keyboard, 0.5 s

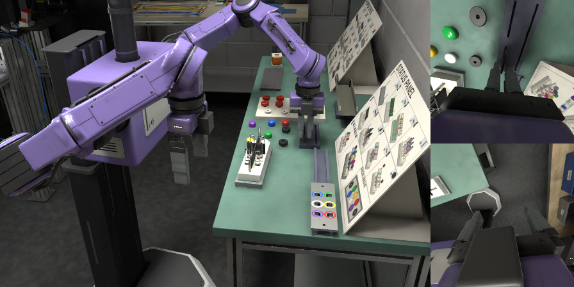R -67 471 758, 0 100 0, -31 0 -95, 94. L 239 627 1162, 0 100 0, 99 0 -17, 14. Camera 672, -2 49 87, 100 4 0

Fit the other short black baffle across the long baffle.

L> x14
